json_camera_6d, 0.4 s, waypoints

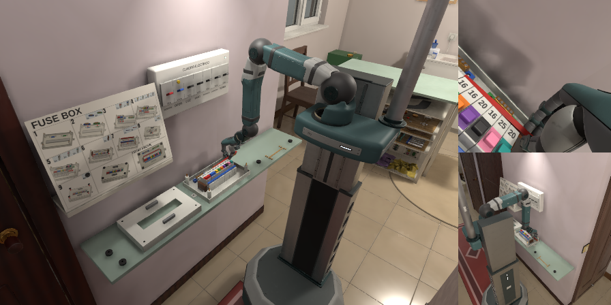R -6 20 1516, -3 80 60, -78 -40 49, 5, tips 15 35 124, 21 55 125, 4 55 125. Base. Camera 936, 3 -83 -56
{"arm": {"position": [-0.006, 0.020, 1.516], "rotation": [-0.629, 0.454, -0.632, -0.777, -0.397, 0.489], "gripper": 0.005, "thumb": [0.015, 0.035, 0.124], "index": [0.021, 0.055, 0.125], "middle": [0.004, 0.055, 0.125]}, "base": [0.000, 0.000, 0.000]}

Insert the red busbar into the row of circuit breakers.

{"arm": {"position": [-0.006, 0.022, 1.517], "rotation": [-0.643, 0.435, -0.630, -0.765, -0.406, 0.501], "gripper": 0.000, "thumb": [0.016, 0.044, 0.121], "index": [0.021, 0.050, 0.123], "middle": [0.004, 0.053, 0.123]}, "base": [0.001, 0.000, -0.001]}
